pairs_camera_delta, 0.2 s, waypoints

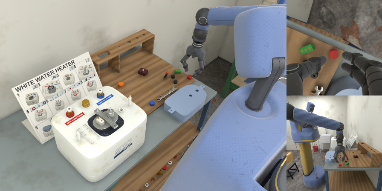R 294 -155 1667, -6 72 69, 91 33 -25, 36, tips 0 -30 177, 15 28 178, -15 29 178. Base. Camera 1113, 7 -71 -70

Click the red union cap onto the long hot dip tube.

position x=-1 y=+4 z=+5 grip=-1 thumb thumb_x=+0 thumb_y=+0 thumb_z=+0 index index_x=+0 index_y=+0 index_z=+0 middle middle_x=+0 middle_y=+0 middle_z=-1 | base forward=+0 left=+0 turn_left=+0.0
